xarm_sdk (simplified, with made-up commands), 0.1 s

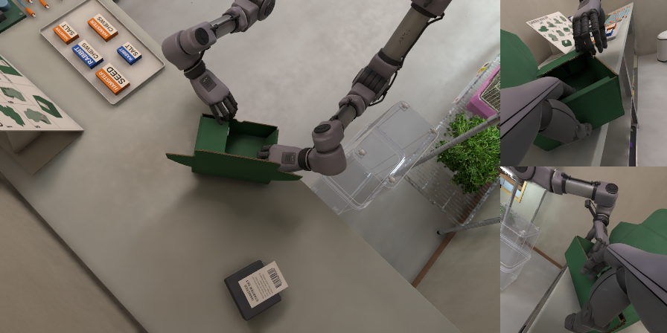R 546 -45 920, -2 27 -96, 3 96 27, 67, tips 15 5 124, 24 87 125, 5 88 125, -14 88 122, -38 92 108. L 545 173 877, -10 -21 -97, -57 81 -12, 20, tips 15 -44 123, 23 -78 125, 5 -79 125, -14 -78 122, -36 -86 108. Base. Camera 975 252 1961, -31 -10 -95, -64 76 13
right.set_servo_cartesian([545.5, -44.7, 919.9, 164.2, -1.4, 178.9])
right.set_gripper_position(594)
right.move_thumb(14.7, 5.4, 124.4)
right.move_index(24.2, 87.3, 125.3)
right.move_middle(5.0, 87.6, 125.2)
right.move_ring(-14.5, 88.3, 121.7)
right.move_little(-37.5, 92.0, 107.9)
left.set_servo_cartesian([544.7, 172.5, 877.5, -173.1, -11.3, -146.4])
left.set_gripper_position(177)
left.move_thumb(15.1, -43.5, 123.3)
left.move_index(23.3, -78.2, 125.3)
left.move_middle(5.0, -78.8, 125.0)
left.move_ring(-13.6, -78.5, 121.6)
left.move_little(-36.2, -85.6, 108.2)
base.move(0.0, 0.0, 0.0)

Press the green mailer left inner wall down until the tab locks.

right.set_servo_cartesian([542.8, -45.1, 913.9, 165.2, -2.6, 178.9])
right.set_gripper_position(623)
right.move_thumb(14.6, 5.3, 124.4)
right.move_index(24.0, 87.4, 125.3)
right.move_middle(5.0, 93.6, 125.3)
right.move_ring(-13.5, 77.4, 121.7)
right.move_little(-38.4, 94.4, 106.1)
left.set_servo_cartesian([544.8, 170.1, 877.8, -172.1, -15.0, -145.6])
left.set_gripper_position(54)
left.move_thumb(18.9, -54.1, 119.6)
left.move_index(23.3, -75.8, 125.3)
left.move_middle(4.5, -77.5, 124.8)
left.move_ring(-13.6, -76.1, 120.9)
left.move_little(-37.7, -81.5, 108.7)
base.move(0.1, 0.0, 0.0)
